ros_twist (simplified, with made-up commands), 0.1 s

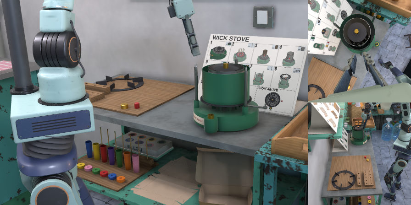R 502 120 1135, 24 -6 -97, -25 -97 0, 25. Base. Camera -43 -1182 1408, 27 91 -31, 95 -30 -5

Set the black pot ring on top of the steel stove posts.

twist: {linear: {x: -0.070, y: 0.175, z: 0.055}, angular: {x: 0.01, y: -0.02, z: 0.31}}
gripper: {position: 0.020}
cmd_vel: {linear: {x: 0.000, y: 0.000}, angular: {z: 0.00}}
